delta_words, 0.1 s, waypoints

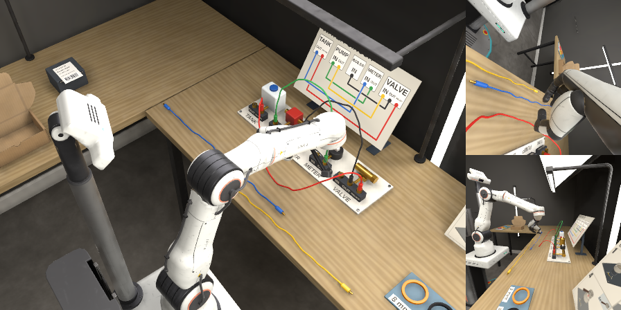R 68 1235 1074, -13 82 56, -98 -1 -20, 8, tips 24 45 154, 25 88 157, 9 61 105, -14 58 94, -30 55 85. Base. Camera 1373, -2 75 66, 100 3 0

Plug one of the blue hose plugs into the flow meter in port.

R right 13 down 19 near 45 tipnear 23 ccw 9 tipright 13 close 1t500500500i500500500m500500500r500500500l500500500 B500500500
